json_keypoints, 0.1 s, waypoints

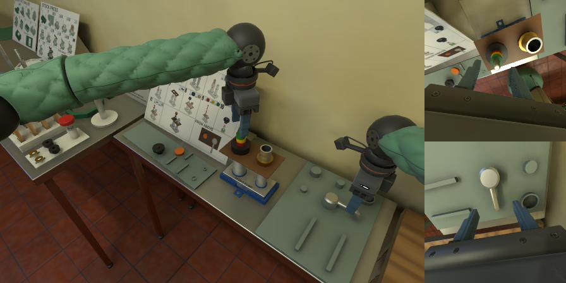R 742 -647 79, 0 0 -100, 86 -50 0, 65. L 838 -341 212, 1 0 -100, -91 -41 0, 53. Base. Camera 310 -368 637, 72 14 -68, 16 -99 -3
{"right": {"points": [741.9, -647.0, 198.6, 705.1, -626.0, 78.6, 778.4, -668.5, 78.6]}, "left": {"points": [837.4, -340.5, 332.4, 804.6, -355.7, 212.3, 871.4, -325.9, 212.5]}, "base": [0.0, 0.0, 0.000]}

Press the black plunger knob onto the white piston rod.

{"right": {"points": [742.0, -646.5, 199.3, 705.1, -625.5, 79.3, 778.4, -668.0, 79.2]}, "left": {"points": [844.5, -308.5, 366.7, 811.2, -323.6, 246.6, 878.0, -293.4, 246.7]}, "base": [0.1, 0.0, 0.000]}
